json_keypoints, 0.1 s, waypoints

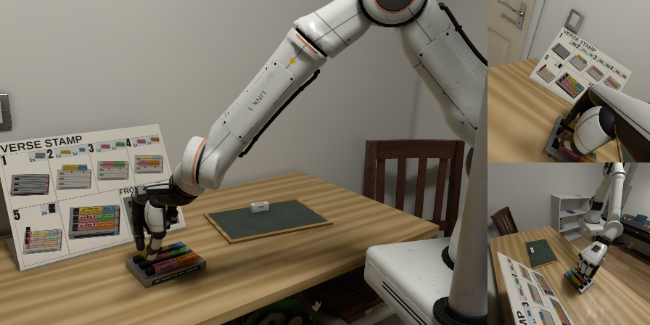R 396 592 73, 11 15 -98, 92 37 16, 10, tips 21 43 177, 22 87 178, 9 62 106, -14 57 93, -30 56 85. Camera -533 620 548, 92 -24 -29, -25 -97 2
{"arm": {"points": [382.3, 573.2, 191.3, 381.8, 586.2, 71.1, 409.3, 597.3, 75.9], "thumb": [20.6, 42.9, 177.4], "index": [22.2, 86.6, 178.4], "middle": [8.6, 61.9, 105.8], "ring": [-13.8, 57.1, 93.4], "little": [-30.3, 55.8, 84.8]}}

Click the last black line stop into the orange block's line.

{"arm": {"points": [379.4, 526.9, 210.1, 388.0, 550.2, 91.9, 413.3, 560.4, 99.1], "thumb": [21.1, 45.2, 177.0], "index": [22.6, 86.9, 177.6], "middle": [8.4, 62.0, 104.5], "ring": [-14.0, 57.3, 93.1], "little": [-29.8, 56.0, 84.6]}}
